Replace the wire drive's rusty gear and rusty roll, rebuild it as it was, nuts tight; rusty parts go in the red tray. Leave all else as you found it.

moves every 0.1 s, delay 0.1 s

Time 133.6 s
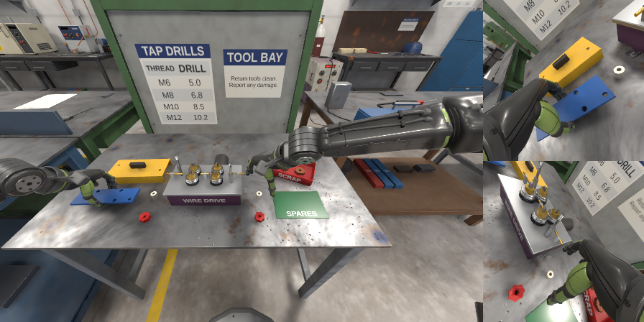C540 R517600344500600500443500582096t515490624i524603625m506604625r490540566l479539560e597523296 L389610339500600500500500400052t515487624i524420625m506420626r490457556l478459551e367557242 E500540

Ri500496500m500495500 L533458504
Rt500504500i500497500m500495500 L536459505
Rt500503500i500496500m500495500 L537459505500501501500e505491526
Rt500503500m500495500 L538460504e507487529
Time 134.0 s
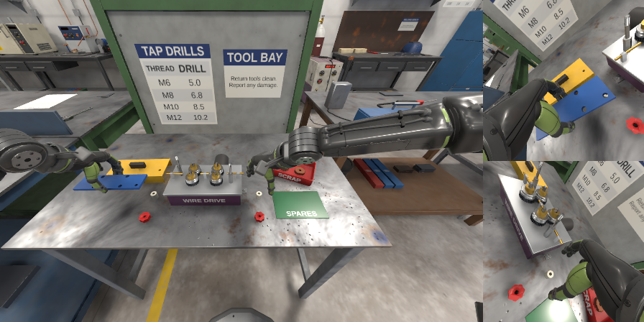C540 R517600344500600500443500582084t515498625i524596626m506598625r490540566l479539560e597523296 L402594342500600500500500400052t514487624i524420625m506420626r490457556l478459551e368555250 E500540

Rt500504500i500497500m500495500 L542464505e509486533
Rt500504500i500496500m500495500 L546471506e511486535
Rm500495500 L550482507
Rt500508500i500491500m500495500 L553492508500500501500
